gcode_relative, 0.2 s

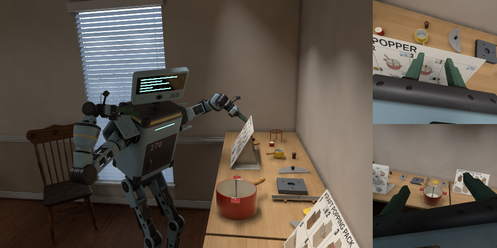R 255 -320 525, 81 59 -7, 57 -74 35, 110. L 392 521 304, 65 38 -66, 51 -86 1, 43. Base. Camera 1367 -1214 838, -63 73 -27, 76 64 -5

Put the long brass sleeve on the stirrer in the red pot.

T2 G91 G1 X-19.3 Y43.2 Z0.0 A-0.1 B0.0 C3.0 S43.4
